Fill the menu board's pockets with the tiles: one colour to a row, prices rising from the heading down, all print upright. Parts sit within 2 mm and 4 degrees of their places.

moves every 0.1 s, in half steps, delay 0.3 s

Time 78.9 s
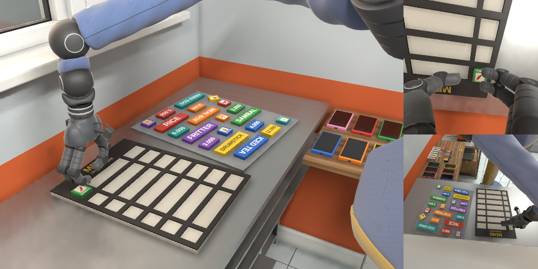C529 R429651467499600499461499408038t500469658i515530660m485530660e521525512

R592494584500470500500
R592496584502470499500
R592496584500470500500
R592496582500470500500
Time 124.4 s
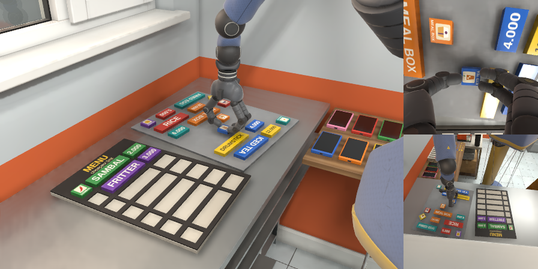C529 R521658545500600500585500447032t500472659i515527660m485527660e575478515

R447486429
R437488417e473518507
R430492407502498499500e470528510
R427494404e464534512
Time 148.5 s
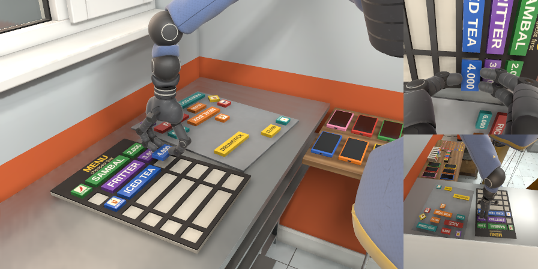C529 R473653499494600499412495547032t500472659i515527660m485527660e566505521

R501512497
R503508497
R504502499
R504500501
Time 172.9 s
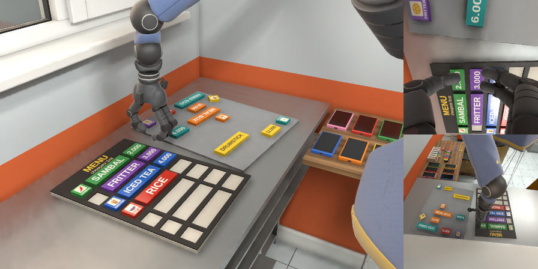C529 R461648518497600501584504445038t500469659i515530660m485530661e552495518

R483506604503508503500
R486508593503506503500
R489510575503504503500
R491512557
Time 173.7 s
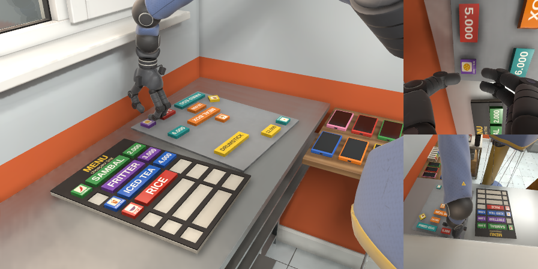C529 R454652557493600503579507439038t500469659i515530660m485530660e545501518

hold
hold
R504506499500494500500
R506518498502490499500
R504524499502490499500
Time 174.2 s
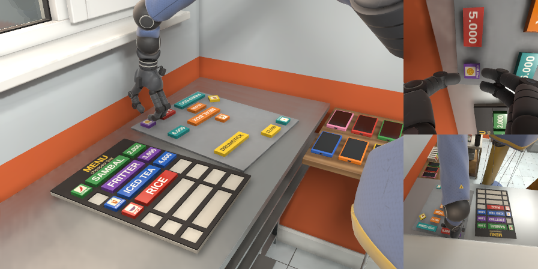C529 R453654559492600504579509439038t500469659i515530660m485530660e544503518

R502524499500492500500
R502522499
R503518497500498500500
R505506496e492522501
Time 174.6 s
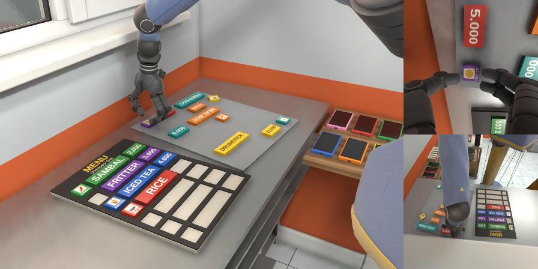C529 R454657559493600504582509443038t500469659i515530660m485530660e542504518

R508498493499500498500
R514494491499500496500
R517496488498500492500
R519494488496500493500
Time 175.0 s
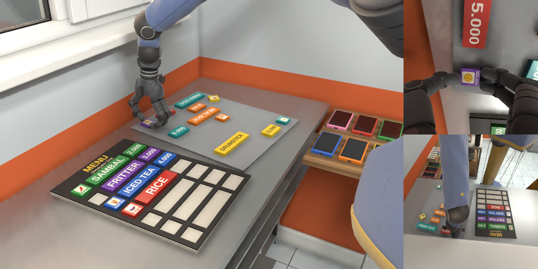C529 R454661559493600504583508445038t500469659i515530660m485530660e541506518

R517496486496500493500
R516496491496500495500
R510496492497500497500
hold
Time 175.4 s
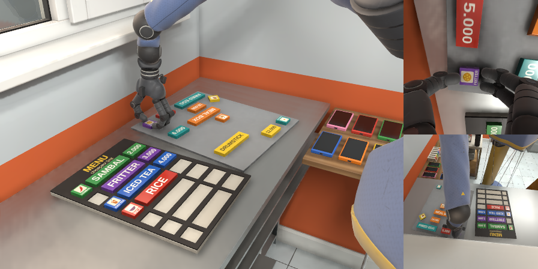C529 R457661557497600502583504445038t500469659i515530660m485530660e541507518

R503496497499500498500
hold
hold
hold
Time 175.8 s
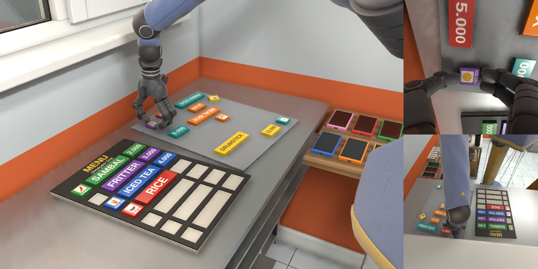C529 R459661556499600500583500445038t500469659i515530660m485530660e541507518

R504496499t500506500i500495500m500495500
Rt500507500
Ri500495500m500494500
Rt500500499i500499499m500499499
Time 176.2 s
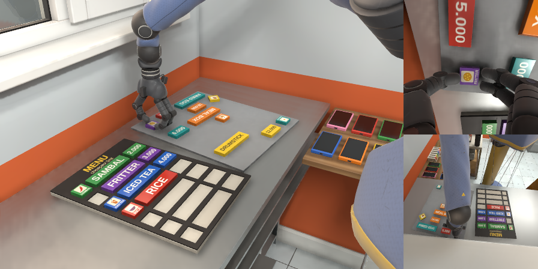C529 R459661556500600500583500445038t500469659i515529660m485530660e540507517

Rt500502497i500498498m500498498
Rt500504496i500497498m500496498
R502496499t500506497i500496498
R502488499i500496499
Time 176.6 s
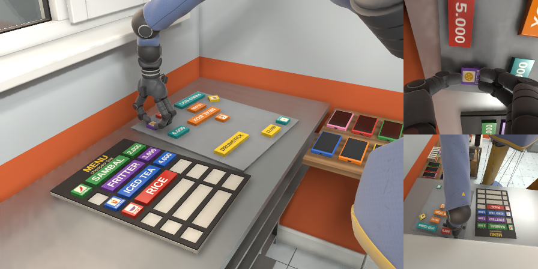C529 R459661556500600500583500445032t500472660i515526660m485526660e540507517

R501480497
R501474491
R501472483m500495498
R496474468
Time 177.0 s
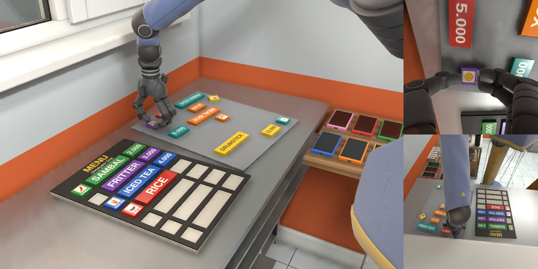C529 R459660556500600500583500445032t500472658i515526660m485526660e541507517

R488478451503498501500
R483482428
R481482409500498500500
R475486390500496500500
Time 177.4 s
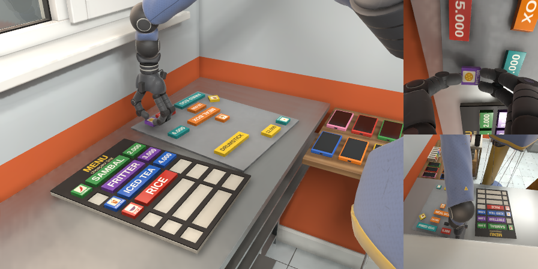C529 R458655551500600500583500445032t500472658i515526660m485526660e543504518

R471490379502496499500e490522501
R471494371502496499500
R471496373503496501500
R471498373
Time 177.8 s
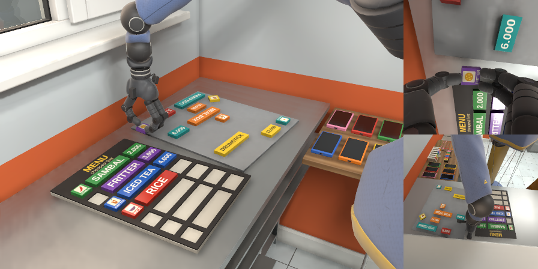C529 R453653532499600502585501447032t500472658i515526660m485526660e544502518

R471498373500496500500
R469498373500496500500
R471498373500496500500
R472498375502496499500
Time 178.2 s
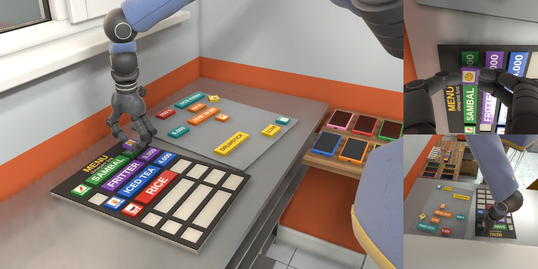C529 R446652505499600504586503449032t500472658i515526660m485526660e540507517

R473498376
R472498381502498499500
R476498394503498501500
R481500416
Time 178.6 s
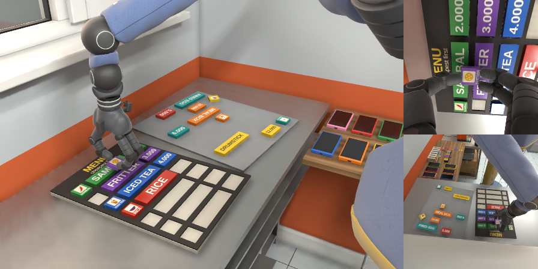C529 R440653479498600505587504452032t500472658i515526660m485526660e531515516

R487502433500498500500
R492500454
R497498472500498500500
R500498487
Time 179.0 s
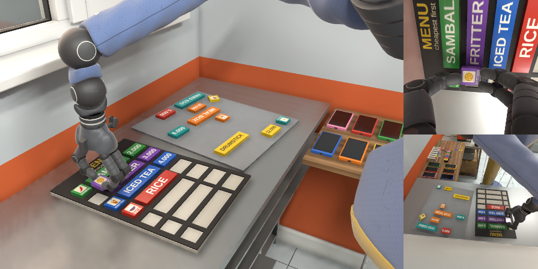C529 R435653459498600507588505453032t500472658i515526660m485526660e520526512

hold
hold
hold
R500506500499500498500
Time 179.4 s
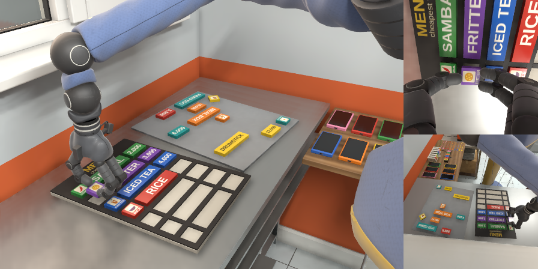C529 R434654454498600506588505454032t500472658i515526660m485526660e516530510

R499516503498500494500
R500520500
R502516499
R504510499
R504506499
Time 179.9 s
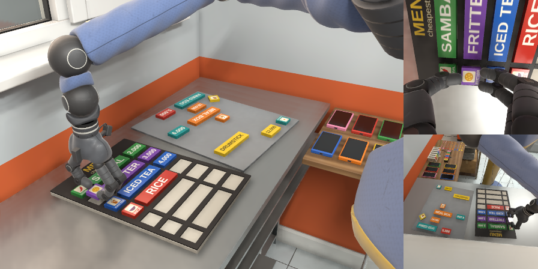C529 R433656454500600506589502454032t500472658i515526660m485526660e515531509

R503502497498500501500
R503500495
R502502499493500498500
R503504501488500495500
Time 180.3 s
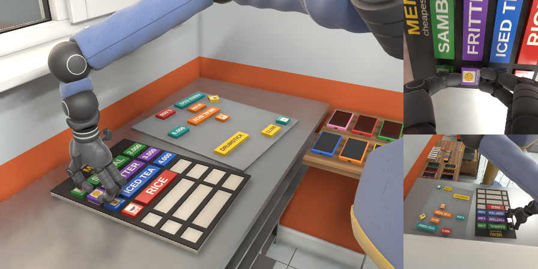C529 R434659454501600505589502454032t500472658i515526660m485526660e514533509

R501500502489500497500
hold
hold
Rt500504499i500496499m500496498
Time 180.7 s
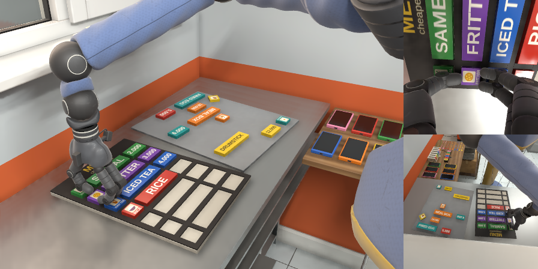C529 R434660454502600499588498453032t500472658i515527660m485527660e515532509

R501496497t500501500i500499500m500499500
R501490497t500499500i500501500m500501500
R504484499t500498500i500502500m500502500
R507472502500502500500t500497500i500503500m500503500
R514464506502504499500
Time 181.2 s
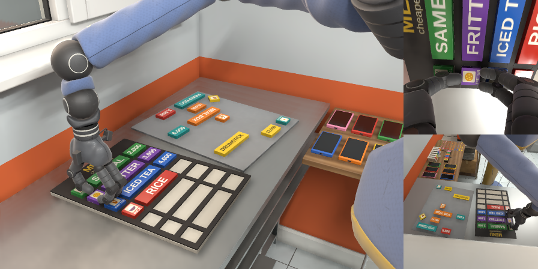C529 R434660454502600498589497454032t500472658i515527660m485527660e515531510

R526462517502508499500
R540466527500512500500
R558472542500518500500
R572476554500524500500
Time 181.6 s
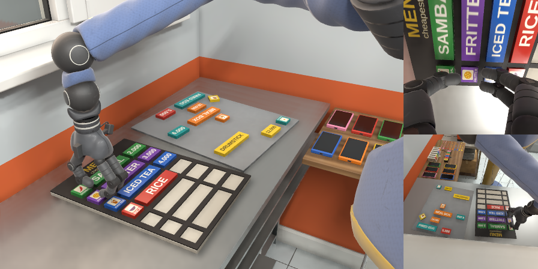C529 R435654455503600499588497452037t500469658i515529660m485529660e517529511

R586482565500528500500e579430523
R595486572500532500500
R598490575500534500500
R602496576500534500500
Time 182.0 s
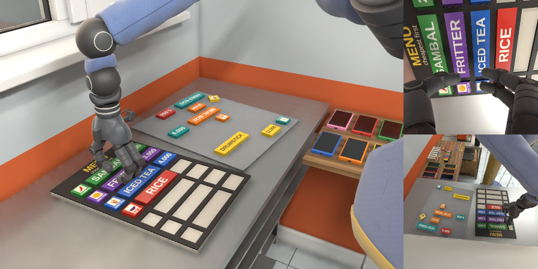C529 R448649465502600499580498440038t500469658i515530661m485530660e528518515

R599496573500532500500
R600496575500532500500
R599496577500534500500e577440496
R600498575500534500500e573448493
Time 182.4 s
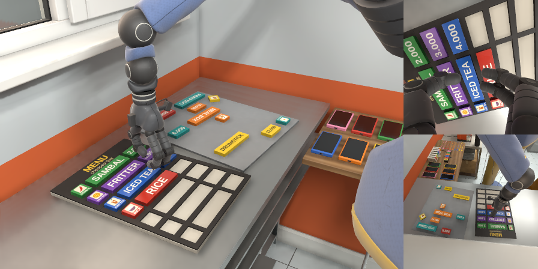C529 R468648481502600499563498422038t500469658i515530661m485530660e546501518

R600498575500532500500e571454492
R601496577500532500500
R598496575500534500500
R598498575502534499500
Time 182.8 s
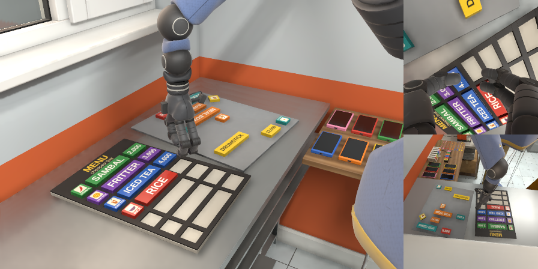C529 R488648497501600499542499409038t500469658i515530661m485530660e562488517

R598496575502534499500e560474489
R597496574500532500500e561480489
R600498575501532502500e557484488
R600498575500532500500e553486489
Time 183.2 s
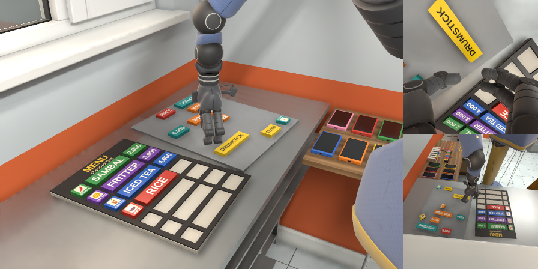C529 R509648513501600499519499402038t500469658i515530661m485530660e576477514

R598496575502534499500e549492490
R597498574502534499500e548498491
R596498574502532499500e546502492
R598498575500532500500e546506493
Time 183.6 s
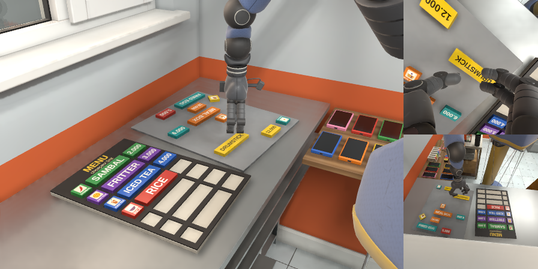C529 R529648529501600499495499400038t500469658i515530661m485530660e590472511

R596498574500534500500e542512495
R595502572502534499500e539518498
R589506566502530499500
R580508560502526499500
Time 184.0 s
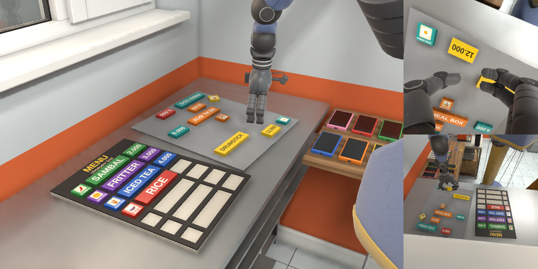C529 R550648545500600499471499404038t500469658i515530661m485530660e602471509

R564512549502522499500
R550512536502518499500
R533512525502512499500
R519508515502506499500
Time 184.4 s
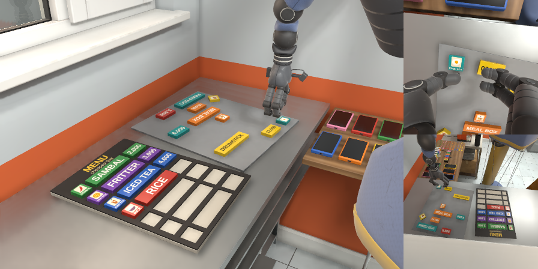C529 R568650560500600499452499413038t500469658i515530661m485530660e610474507

R508504504
R500500500500502500500
hold
hold
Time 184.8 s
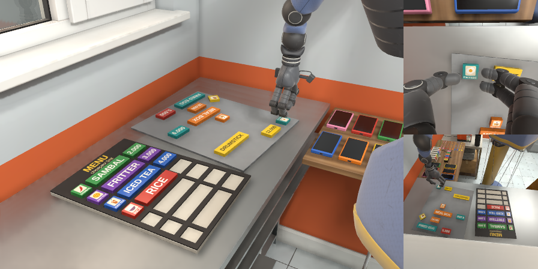C529 R575653565500600500445500416038t500469658i515530661m485530660e613477508

R499496496
hold
R497496497
hold
R497496497
hold
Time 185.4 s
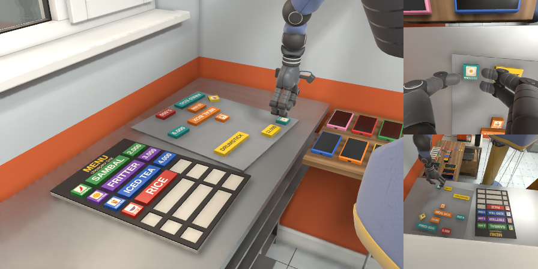C529 R575653565500600500444500417038t500469658i515530661m485530660e614477508

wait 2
R497506497
R497516497502498499500
R497524499
R499524498500498500500
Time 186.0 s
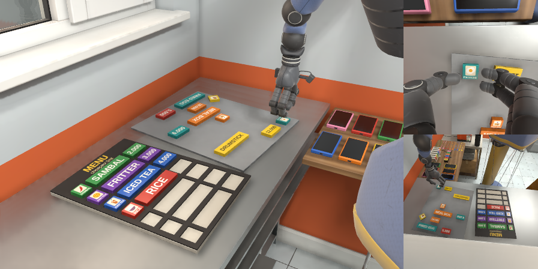C529 R574653565500600500444500417038t500469658i515530661m485530660e613477508

R499522498
R499516496e493530511
R499508496
R501500497
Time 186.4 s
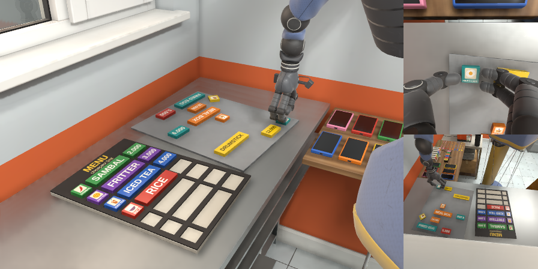C529 R574659565500600500446500416038t500469658i515530661m485530660e612481509

hold
hold
hold
hold
hold
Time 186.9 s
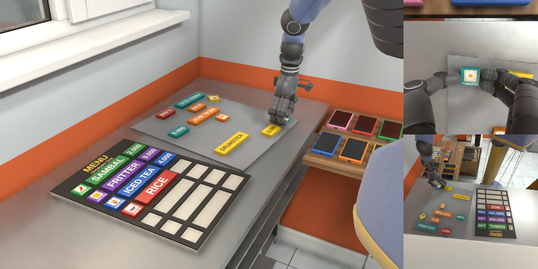C529 R574661565500600500446500416038t500469658i515530661m485530660e612483510

R499498498
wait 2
R499496498
hold
Rt500507500i500494499m500495499
R499494498
Ri500495500m500495500
Rt500500499i500499500m500499500
Rt500502498i500498499m500498499
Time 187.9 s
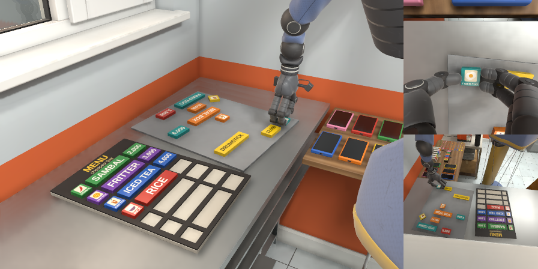C529 R574661565500600500446500416033t500472659i515527660m485528660e612483510

Rt500504497i500497498m500498498
Rt500505497i500496498m500496498
Rt500506497
R499492498i500495498
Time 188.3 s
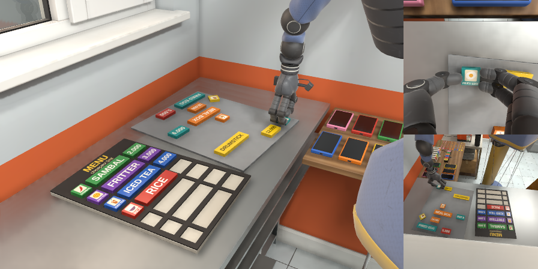C529 R574660565500600500446500416032t500472659i515527660m485527660e612483510

R499484498
R496478495500498500500
R492476490500496500500
R485476480500488500500
R475478468502478499500
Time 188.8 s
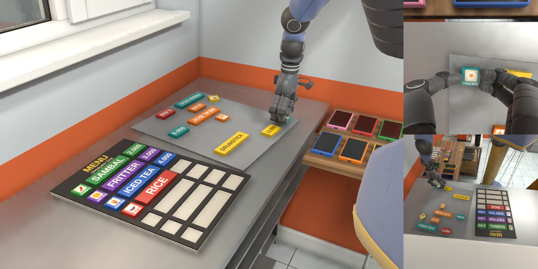C529 R574659565500600500446500416032t500472659i515527660m485527660e612482510

R463480451502468499500
R449484434500456500500
R436488420500446500500e458480505
R426490408502436499500e449480506
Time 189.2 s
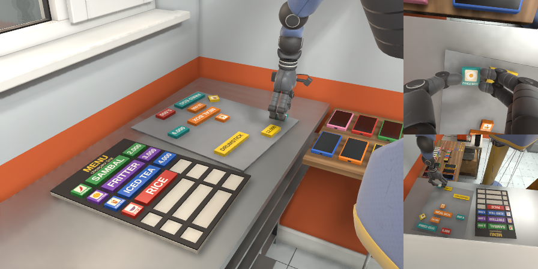C529 R570655561500600501456501410032t500472659i515527660m485527660e611477508

R422492403502432499500e444484508
R422496401502432499500e440490509
R422496401502432499500e438496510
R421498399500430500500e439502511
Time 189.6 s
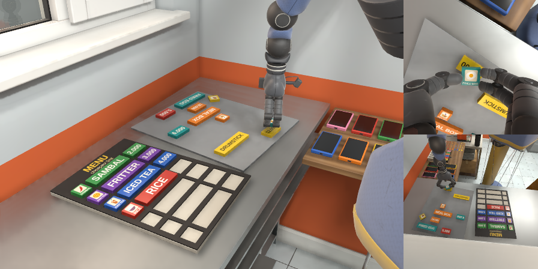C529 R557653544500600502496502400032t500472659i515527660m485527660e603470508

R422498401500430500500
R422498401502432499500
R424498401502432499500e435516513
R422498401502432499500e439524513
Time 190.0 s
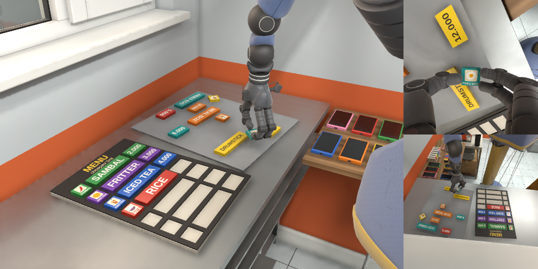C529 R541652523500600502545502411032t500472659i515527660m485527660e592467509

R422498401502430499500e440530515
R424498401501430497500e436536517
R424498401501430497500e432542516
R424498403501432497500e433548515
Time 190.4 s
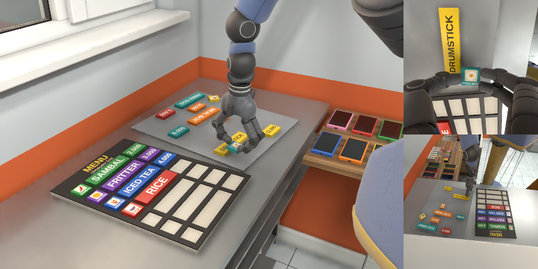C529 R525653503499600504582503443032t500472659i515527660m485527660e579469511

R422498401501432497500e429556515
R424498401504432499500e429564515
R426498400504432499500e428572513
R424498401503432497500
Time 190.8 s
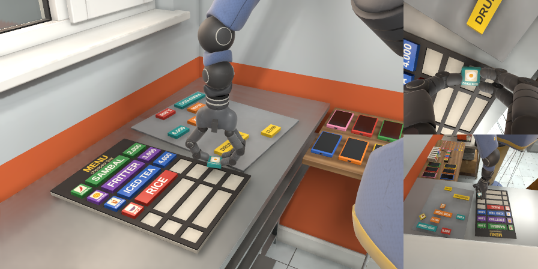C529 R508653483499600504600501491032t500472659i515527660m485527660e566476514

R424498401503432497500
R424498403503432497500
R427498406503434497500
R434500412503440497500
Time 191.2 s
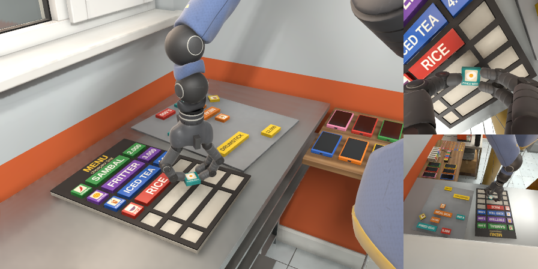C529 R492653462499600505591499540032t500472659i515527660m485527660e550491517

R444500426501448497500
R457500440501458497500
R469500455502470499500
R480500471502482499500
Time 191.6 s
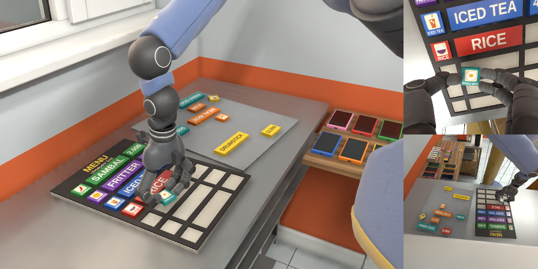C529 R477653444498600506564496577032t500472659i515527660m485527660e533511516

R491498484502490499500
hold
hold
hold
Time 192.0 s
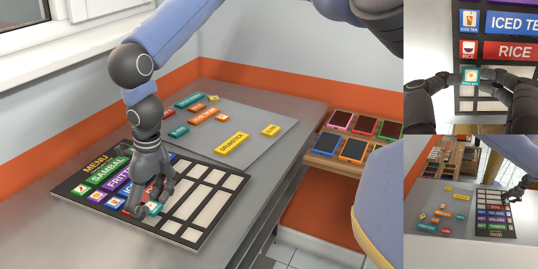C529 R471654436499600507547495588032t500472659i515527660m485527660e524523514

hold
hold
R506498498
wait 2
R504496499
hold
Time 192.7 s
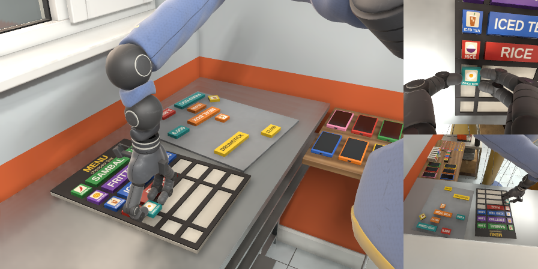C529 R471654435499600507546494589032t500472659i515527660m485527660e523524513

R502498499
R501506496502500499500
R500514494
R500518494502502499500
R501516496
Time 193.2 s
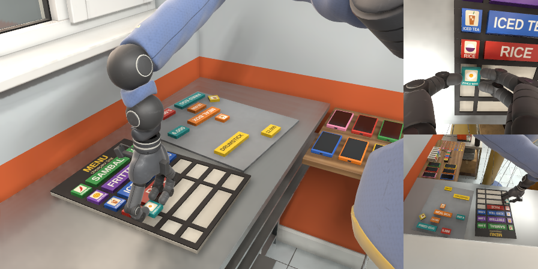C529 R471654435499600507546494588032t500472659i515527660m485527660e523524513

R501512497
R502506499
R503502497
R504502494
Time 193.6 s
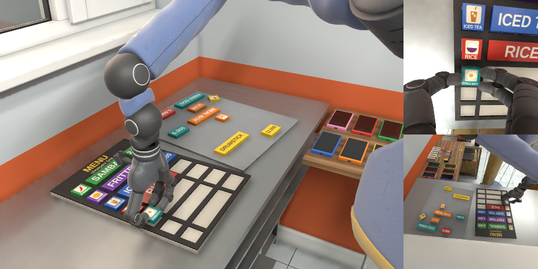C529 R471658435499600508547493588032t500472659i515527660m485527660e521527512

R503502497493500498500
R503504501488500495500
R501500504489500497500
R502498499
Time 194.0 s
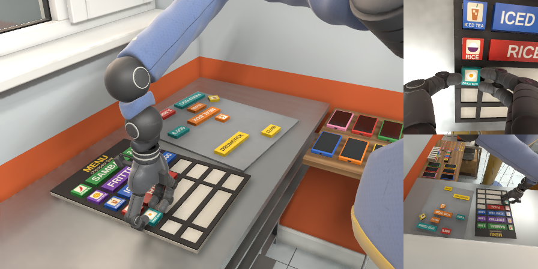C529 R471659434499600508547494588032t500472659i515527660m485527660e520528512

hold
hold
Rt500505498i500496499
R502494499t500502499i500499500m500499500
